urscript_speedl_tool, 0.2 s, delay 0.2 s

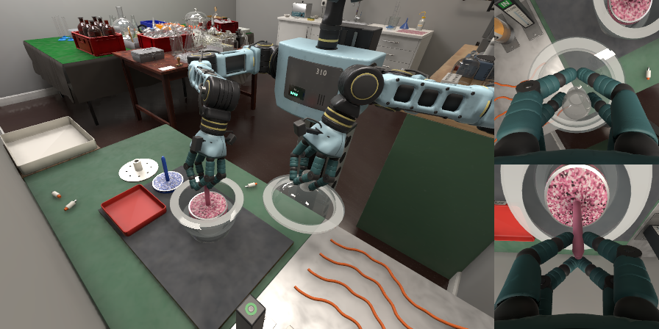R -103 408 461, -23 93 -30, 79 0 -61, 8, tips 19 -10 130, 19 14 131, -19 7 130, -19 -5 131. L 133 353 419, -35 93 -14, -36 0 93, 0, tips 19 7 130, 19 -7 129, -19 -20 131, -19 21 131. Base. Camera 602, 2 60 80, 100 -3 0

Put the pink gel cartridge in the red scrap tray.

speedl(in_tool([-0.082, -0.167, -0.009, 0.00, 0.00, 0.00]), a=5) # right
rq_move(255) # right
set_thumb([0.000, 0.000, 0.000]) # right
set_index([0.000, 0.000, 0.000]) # right
set_middle([0.000, 0.000, 0.000]) # right
set_ring([0.000, 0.000, 0.000]) # right
speedl(in_tool([0.000, 0.000, 0.000, 0.00, 0.00, 0.00]), a=5) # left
rq_move(255) # left
set_thumb([0.000, -0.030, -0.010]) # left
set_index([0.000, 0.041, -0.015]) # left
set_middle([0.000, 0.044, -0.015]) # left
set_ring([0.000, -0.044, -0.015]) # left
set_base([0.000, 0.000, 0.00])
